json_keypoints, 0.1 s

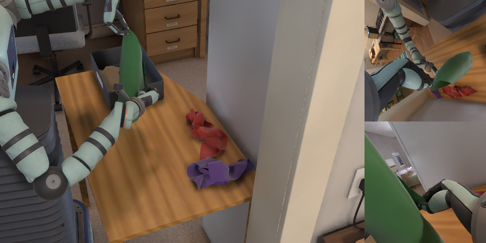R 508 -69 989, -1 95 -31, 100 2 3, 0, tips 13 34 104, 17 45 104, 4 42 105. L 456 -52 1207, 58 4 -81, 57 69 44, 0, tips 11 -33 105, 18 -40 105, 6 -39 105. Base. Camera 367 -1332 1877, 16 76 -63, 98 -20 0
{"right": {"points": [508.7, -182.8, 1026.8, 497.9, -68.9, 989.2, 517.8, -68.6, 989.7], "thumb": [13.0, 34.0, 103.8], "index": [16.7, 44.7, 104.3], "middle": [4.4, 42.4, 105.1]}, "left": {"points": [385.9, -56.6, 1303.8, 461.8, -45.3, 1211.0, 450.4, -59.1, 1202.1], "thumb": [11.3, -33.4, 105.0], "index": [18.5, -39.7, 104.7], "middle": [5.7, -39.0, 105.4]}, "base": [0.0, 0.0, 0.000]}

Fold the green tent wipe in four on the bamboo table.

{"right": {"points": [514.7, -183.5, 1029.6, 499.5, -70.7, 990.3, 519.7, -69.6, 990.7], "thumb": [14.9, 52.3, 95.4], "index": [16.5, 34.8, 100.0], "middle": [4.3, 35.5, 101.2]}, "left": {"points": [379.1, -54.0, 1298.8, 460.6, -48.3, 1210.3, 448.1, -60.4, 1200.3], "thumb": [14.8, -56.9, 94.6], "index": [15.4, -25.2, 97.5], "middle": [3.9, -31.9, 101.7]}}
